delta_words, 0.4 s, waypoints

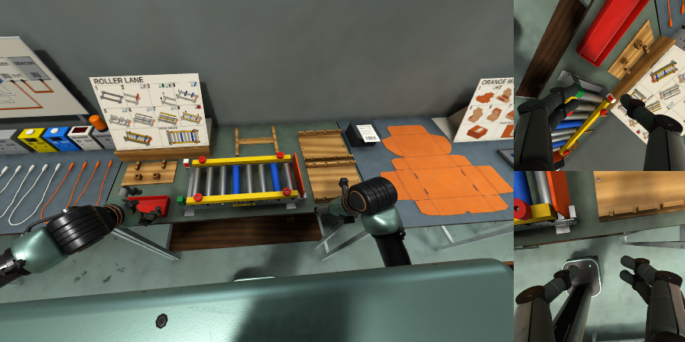R 247 602 232, -2 98 20, 100 2 0, 59, tips 0 -38 145, 12 38 146, -12 38 146. L -348 547 249, -5 80 60, -61 -50 61, 60, tips 0 39 145, 12 -38 147, -12 -38 147. Base. Camera 731, 0 83 56, 100 0 0

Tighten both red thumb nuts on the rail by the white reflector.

R right 1 down 1 away 1 tipaway 0 open 1t500500500i500501500m500500500 L right 0 open 1t500500501i500499500m500500500 B500500500
